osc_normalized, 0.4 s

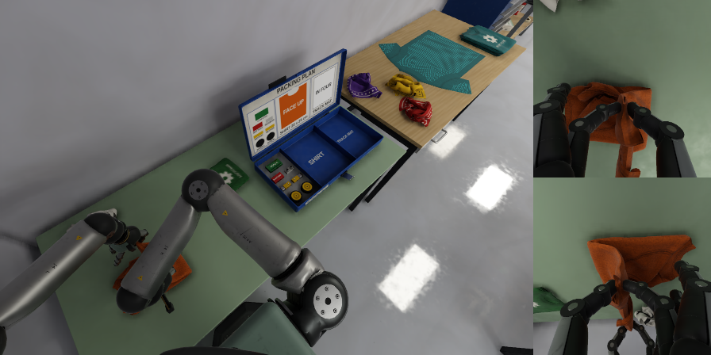R 444 65 148, 34 -1 -94, 0 100 -1, 2, tips 0 -13 144, 23 78 145, 0 7 145, -23 77 145. L 617 75 150, 18 0 -98, 0 -100 0, 4, tips 0 14 145, 23 -77 146, 0 -7 145, -23 -88 141. Base. Camera 119 -102 1053, 38 -36 -85, -66 -75 3

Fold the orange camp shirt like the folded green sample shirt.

[0.000, -0.005, 0.000, -0.003, 0.000, 0.000, 1.00, 0.000, 0.000, 0.000, 0.000, 0.000, 0.000, 0.000, 0.000, 0.000, 0.000, 0.000, 0.000, 0.000, -0.005, 0.000, 0.000, 0.000, 0.000, 1.00, 0.000, 0.000, 0.000, 0.000, 0.000, 0.000, 0.000, 0.000, 0.000, 0.000, 0.000, 0.000, 0.000, 0.000, 0.000]
